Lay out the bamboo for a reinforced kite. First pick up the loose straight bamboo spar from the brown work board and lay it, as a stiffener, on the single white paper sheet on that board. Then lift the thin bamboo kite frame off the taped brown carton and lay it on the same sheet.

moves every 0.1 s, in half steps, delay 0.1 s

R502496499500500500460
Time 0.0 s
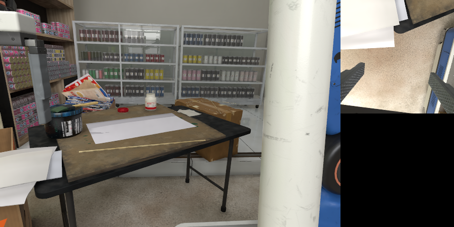C516 R428533337501600500600499507128

R507500508500502500460
R518506523501504502460
R533514545501512502500
R544520564500524500500
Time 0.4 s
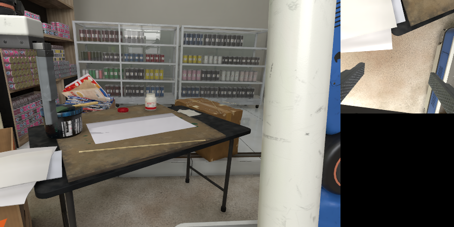C516 R430533339500600500600500506128

R551524575500534500460
R553526576502538499460
R552526574502540499467
R552526574502540499500
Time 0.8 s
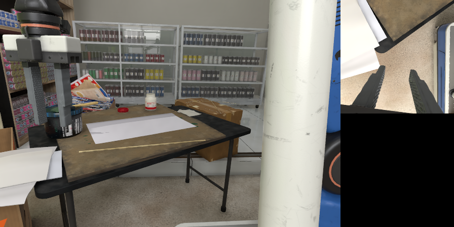C516 R441540357500600500598500480034

R552524574500538500500
R551524575500538500500
R551524575502540499500
R551526575502540499500
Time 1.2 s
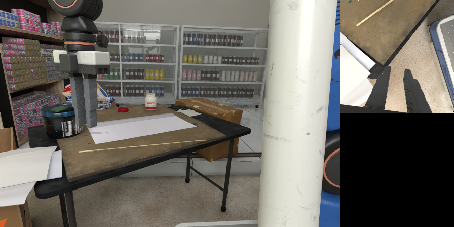C516 R451546373500600499588500452026

R551526577502538499500
R551526577502538499500
R552526574502540499500
R551526575502540499500
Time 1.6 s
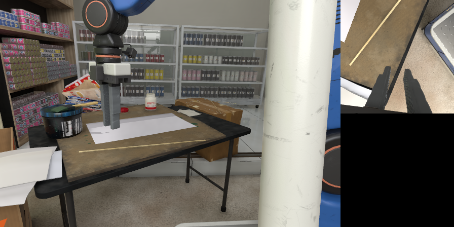C516 R462552389500600499570499429026

R550528573502538499500
R550530573504538499500
R549534571504540499500
R547540572502540499500
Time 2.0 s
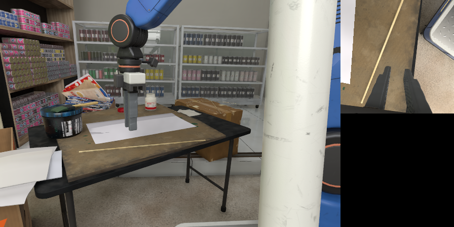C516 R473559405500600499547499412026

R544550569502532499500
R544562562502520499500
R532562543502510499500
R515550522
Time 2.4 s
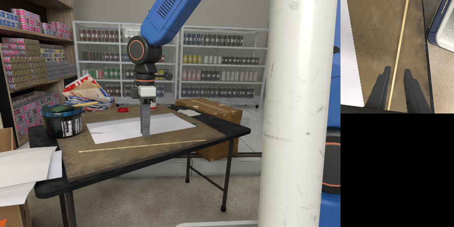C516 R482572419500600499528499404026

R505530507
R501510502503500501500
hold
hold
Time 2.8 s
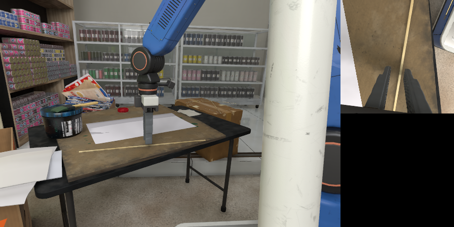C516 R483578421500600500527500404026

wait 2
R501496497
R501494497
R499494498
hold
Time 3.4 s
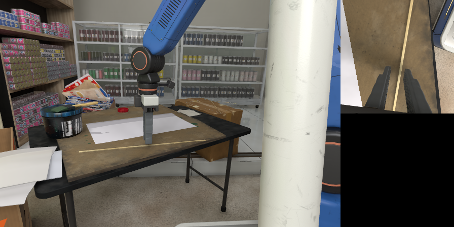C516 R483577421500600500527500404026

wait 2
R501498497
R503502492
R503504490
R503504490500502500500
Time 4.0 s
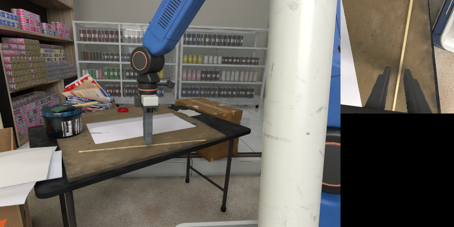C516 R483578420500600500527500404026

R503504490
R504504488
R503504490
R502504493
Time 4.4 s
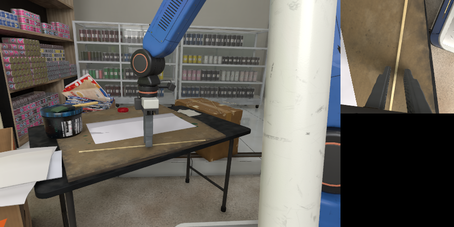C516 R484579418500600500526500403026

R501506497
R500508500
R500508500
R500496500
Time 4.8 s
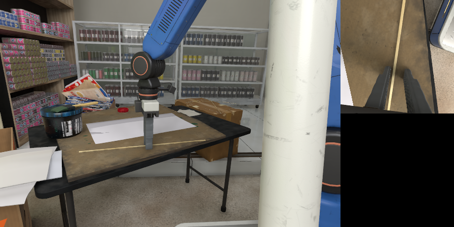C516 R484581417500600500526500403027

hold
hold
R501498497
hold
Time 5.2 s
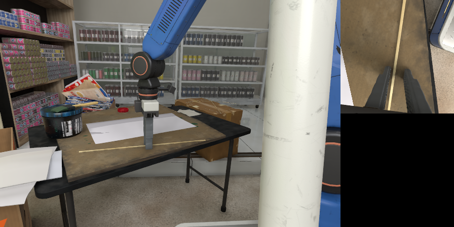C516 R484581417500600500526500403026

hold
R502496499500500500474
hold
hold
R499498498
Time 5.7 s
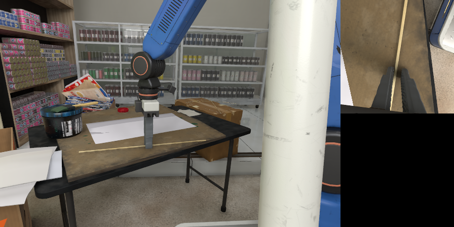C516 R484581417500600500526500403004

R499496498
R499486498
R502474499
R502460499
R500452500
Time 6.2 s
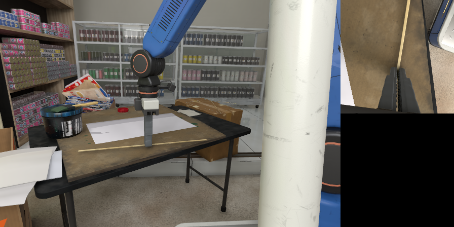C516 R484579417500600500526500403004

R500462500
hold
hold
hold
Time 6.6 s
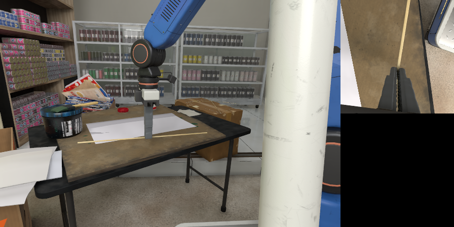C516 R484572417500600500526500403004

R497494514500498500500
R494490534500496500500
R490488562500490500500
R487486582502484499500
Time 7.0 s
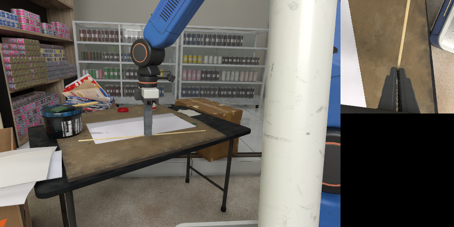C516 R483571422500600499528500404004

R485490594502482499500
R485494598502480499500
R483504601502480499500
R483512599502482499500
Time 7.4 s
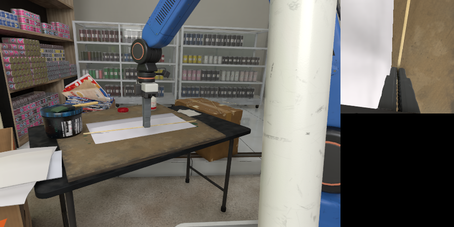C516 R479570443500600499542499409004

R483518595503488501500
R485520588503494501500
R490522568
R493524548
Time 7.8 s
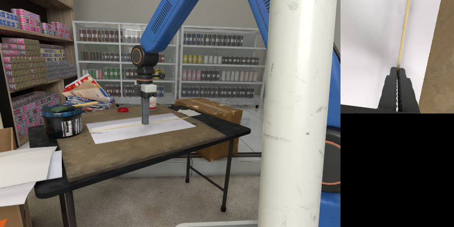C516 R476575462500600499549499413004

R497524525
R498518511
R501510502
hold
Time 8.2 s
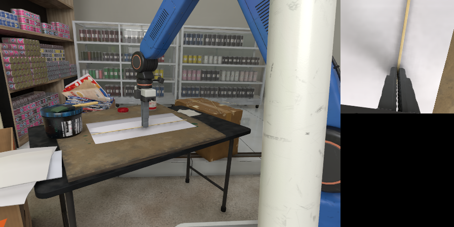C516 R475580467500600500549500413004

hold
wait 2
R500496500500498500522
hold
hold
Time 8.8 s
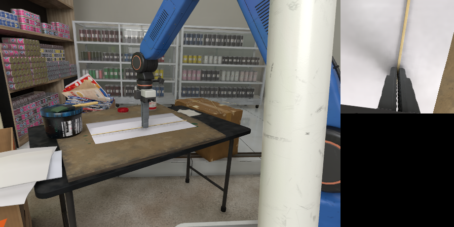C516 R475581467500600500549500413004

hold
hold
R501496497
R501492497
R502476499
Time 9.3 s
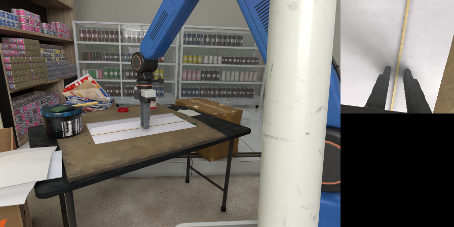C516 R475581467500600500549500413026

R507456506
R523440525
R540434549500496500500
R557444568500492500500
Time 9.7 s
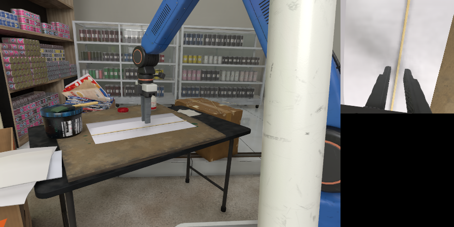C516 R477573470500600500549500413026

R565462580500486500500
R570478586502482499500
R571484588502482499500
R572490586501482497500
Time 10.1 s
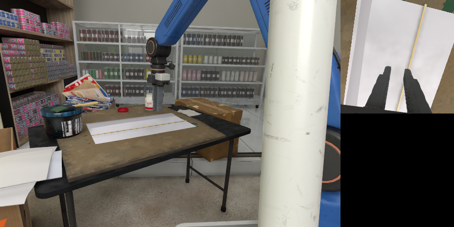C516 R489565486499600500557500418026

R572494586501480497500
R571496588502480499500
R571496588502480499500
R570498586501480497500
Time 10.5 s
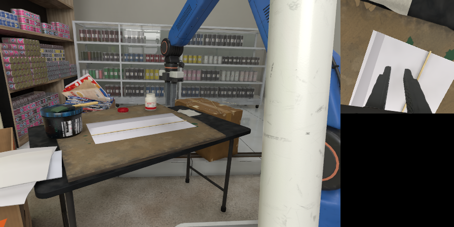C516 R505564505499600500568500427026

R570496586501480497500
R571496588502480499500
R573496588502480499500
R572498586502480499500
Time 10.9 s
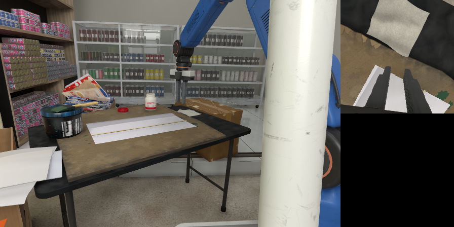C516 R520564524499600499579500438026

R570496586502480499500
R570496586502480499500
R570496586502480499500
R570498586501482497500
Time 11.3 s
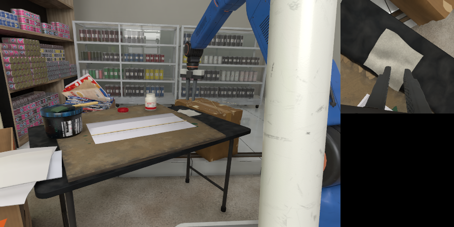C516 R535564543499600500587501451026

R571498588501482497500
R571496588502480499500
R570496586502480499500
R570496586502480499500
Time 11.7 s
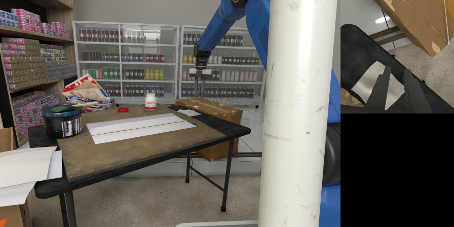C516 R550564562499600499593500464026

R570498586502480499500
R570498586502480499500
R570500586502480499500
R568506587502482499500
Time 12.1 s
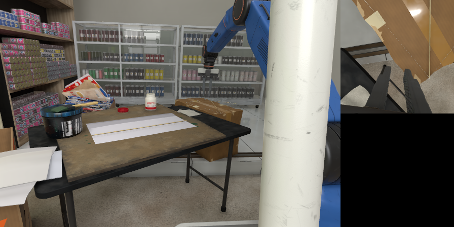C516 R565564581499600499598501478026

R568516585502482499500
R567528583502482499500
R562540577502484499500
R549560560501490497500
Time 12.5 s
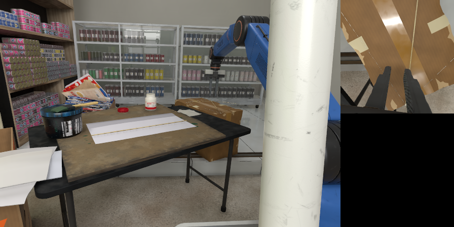C516 R579568599499600499600501492026

R532574543
R516566524502498499500
R505546509
R498520501
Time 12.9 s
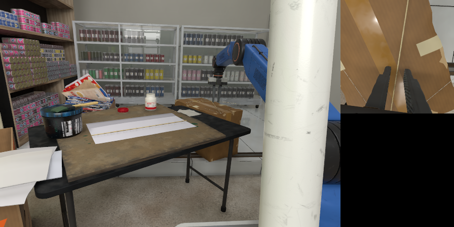C516 R587582609500600499600500497026

hold
R499494498
hold
hold
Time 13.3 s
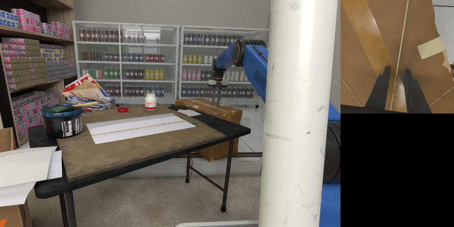C516 R587586610500600500600500497026

hold
hold
R497494499
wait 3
R500498500
R504502499
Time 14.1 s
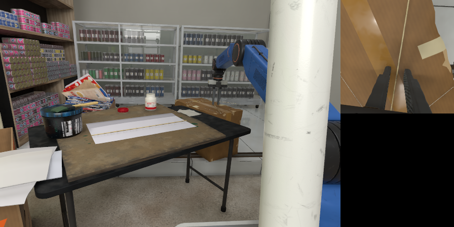C516 R587585610500600500600500497026

R506504498500502500500
R506504500
R506504500
R504506499
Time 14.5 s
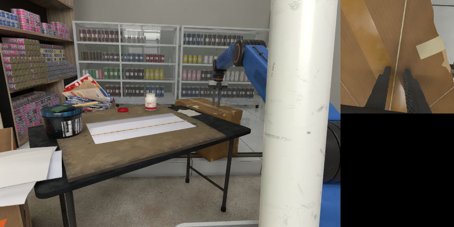C516 R588587610500600500600500496026

R502504499
R499506498
R499506498
R497508499
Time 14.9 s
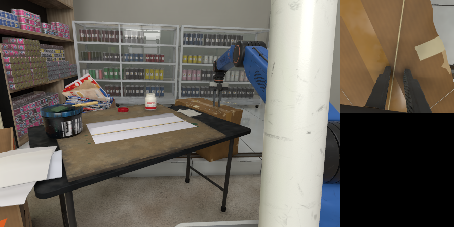C516 R589589610500600500600500496026

R499496498
hold
hold
hold
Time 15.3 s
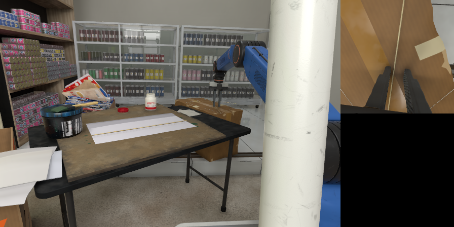C516 R589589610500600500600500496026

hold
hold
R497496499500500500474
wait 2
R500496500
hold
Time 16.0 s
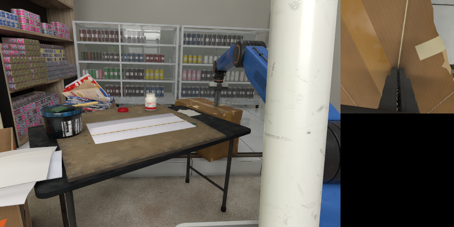C516 R589589610500600500600500497003

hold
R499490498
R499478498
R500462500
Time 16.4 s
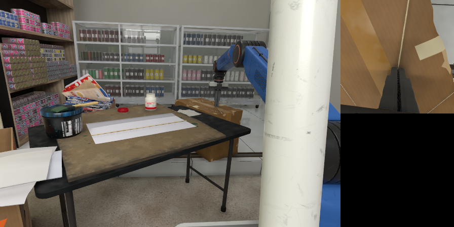C516 R589588609500600500600500496002

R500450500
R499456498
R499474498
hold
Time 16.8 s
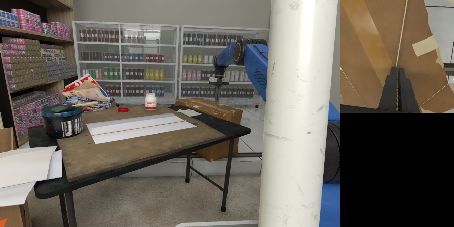C516 R589580610500600500600500496000

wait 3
R499496498500500500526
R500498500
R499502503
R500504504
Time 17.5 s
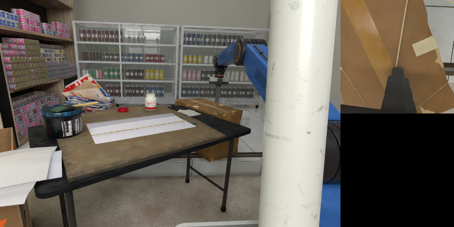C516 R589580610500600500600500496006

R500506504
R500506504
R498506505500502500500
R498504505
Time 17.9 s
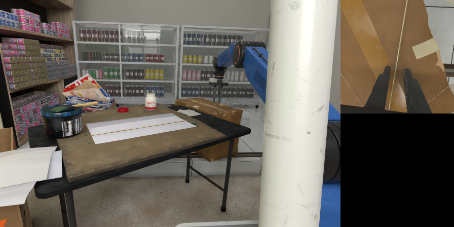C516 R589582611500600499600500496026

R500506504
R500506504
R500506504
R499506503
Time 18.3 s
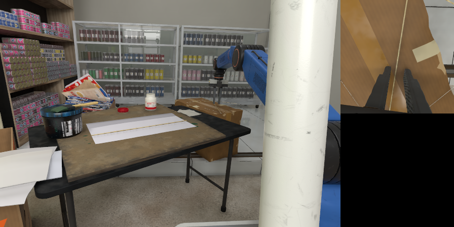C516 R589585612499600499600500496026

R500506500
R499508498
R499508498
R499508498
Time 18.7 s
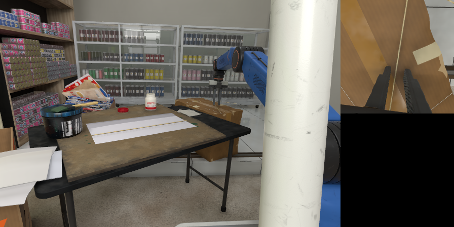C516 R589587613499600499600501496026

R499506498
R499506498
R498506501
R499496498
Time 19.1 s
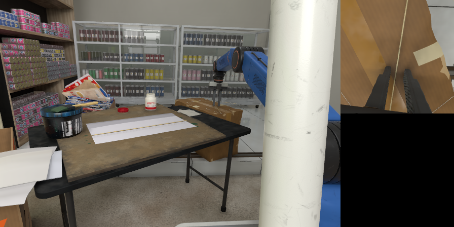C516 R589589613500600500600500496026

R499494498
hold
hold
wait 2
R498496501500500500474
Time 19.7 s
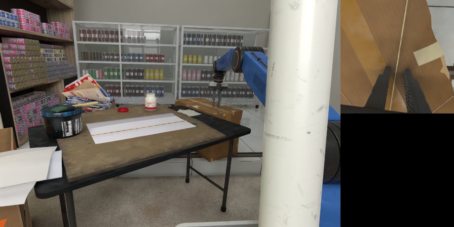C516 R589589613500600499600500496026

hold
R499496498
hold
hold
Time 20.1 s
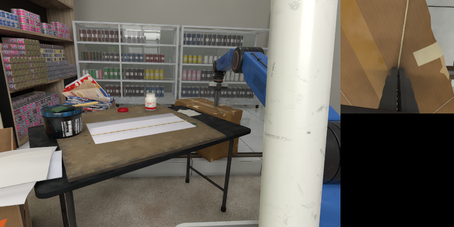C516 R589589613500600499600500495003

hold
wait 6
R501488497
R501480497
R500470500
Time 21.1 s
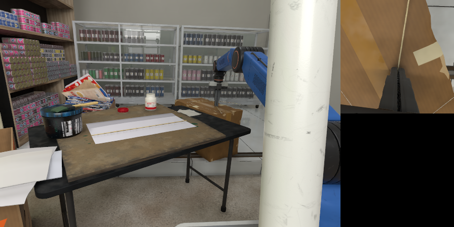C516 R589588612499600499600501496002

R498466501
R499464498
R499466498
R499476498
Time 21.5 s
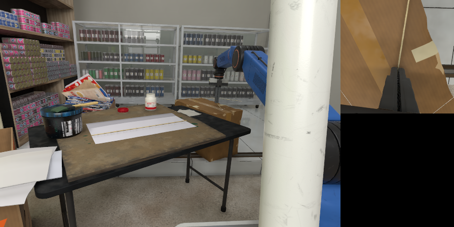C516 R589582612499600499600501496002

hold
hold
hold
R488486485
R474474472502502499500
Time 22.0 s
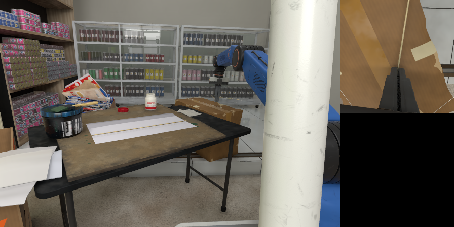C516 R589580613499600499600501496002

R456454453502506499500
R443448436500510500500
R436440428500514500500
R432438425500518500500
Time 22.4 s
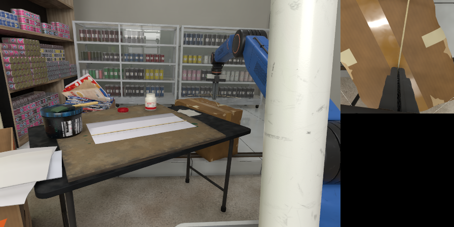C516 R581573603500600500600500491002

R432438425498520501500
R432440425498518501500
R434442425498518501500
R432440424498520501500
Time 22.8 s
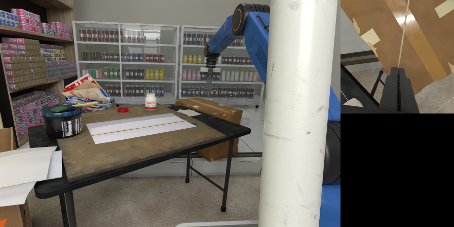C516 R567562588500600500598500478002

R432444424498520501500
R432448424500518500500
R433452421500520500500
R431454417498520501500
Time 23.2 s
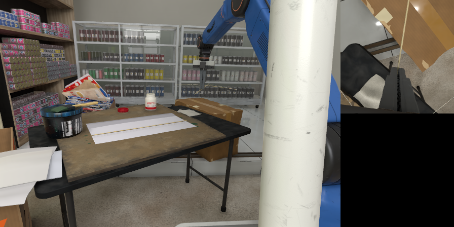C516 R552551571500600500593500464002

R431460415498518501500
R431466415498518501500
R430470414498520501500
R430474414498520501500
